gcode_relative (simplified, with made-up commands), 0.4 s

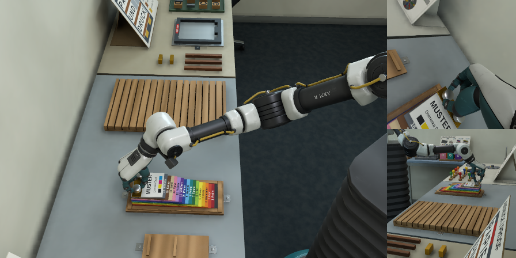R 489 -561 888, 0 0 -100, 98 -17 0, 10, tips 16 29 125, 16 63 125, 7 45 63, -10 42 56, -22 42 51. Base. Camera 747 57 1853, -41 -54 -74, -79 61 0

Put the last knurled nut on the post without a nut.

G91 G1 X0.0 Y0.0 Z0.0 A0.0 B0.0 C0.0 S17.0
M100 (thumb) -4.9 -16.8 3.2
M100 (index) 2.0 15.6 3.3
M100 (middle) 0.0 0.0 2.6
M100 (ring) 0.3 -1.5 2.9
M100 (little) -0.4 -0.1 1.8
